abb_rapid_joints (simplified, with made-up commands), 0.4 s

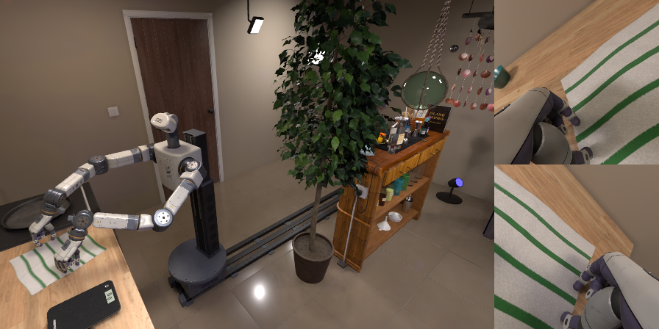R joints 93 12 -99 48 76 -55 38, 781 -80 927, 0 0 -100, 100 10 0, 20, tips 15 22 124, 15 71 125, 6 43 75, -10 40 67, -21 39 60. L joints 67 20 -43 65 32 -80 32, 754 196 928, 0 1 -100, -100 -10 0, 20, tips 15 -23 124, 15 -71 125, 6 -44 75, -10 -40 66, -21 -39 60. Torso joints 627. Base. Camera 833 1317 1801, -66 -61 -44, -67 75 -2
T_ROB_R: MoveAbsJ [93.1,11.5,-99.2,47.7,76.0,-54.7,37.8], v10, fine, tool0;
T_ROB_R: g_MoveTo 20.2;
T_ROB_R: Set_thumb [15.0,22.2,124.2];
T_ROB_R: Set_index [14.9,71.5,125.1];
T_ROB_R: Set_middle [6.3,43.3,74.5];
T_ROB_R: Set_ring [-9.7,40.2,66.6];
T_ROB_R: Set_little [-20.9,39.3,60.0];
T_ROB_L: MoveAbsJ [67.4,19.9,-43.5,64.6,31.6,-80.3,31.5], v10, fine, tool0;
T_ROB_L: g_MoveTo 19.9;
T_ROB_L: Set_thumb [15.2,-22.5,124.1];
T_ROB_L: Set_index [15.2,-71.4,125.4];
T_ROB_L: Set_middle [6.3,-43.5,74.5];
T_ROB_L: Set_ring [-9.7,-40.0,66.5];
T_ROB_L: Set_little [-21.2,-39.0,60.0];
Set_torso [627.5];
Set_base [0.0,0.0,0.0];

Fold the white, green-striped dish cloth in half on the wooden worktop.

T_ROB_R: MoveAbsJ [92.4,11.2,-99.1,46.9,75.8,-54.2,37.5], v20, fine, tool0;
T_ROB_R: g_MoveTo 20.0;
T_ROB_R: Set_thumb [15.2,22.0,124.2];
T_ROB_R: Set_index [14.7,71.7,125.1];
T_ROB_R: Set_middle [6.3,43.3,74.6];
T_ROB_R: Set_ring [-9.8,40.2,66.2];
T_ROB_R: Set_little [-20.6,39.3,60.1];
T_ROB_L: MoveAbsJ [66.8,19.8,-43.6,64.2,31.4,-79.5,31.5], v20, fine, tool0;
T_ROB_L: Set_thumb [15.2,-22.3,124.1];
T_ROB_L: Set_index [15.6,-71.0,125.2];
T_ROB_L: Set_middle [6.3,-43.5,74.6];
T_ROB_L: Set_ring [-9.7,-40.0,66.6];
T_ROB_L: Set_little [-21.0,-39.0,60.1];
Set_base [-0.2,0.0,0.0];
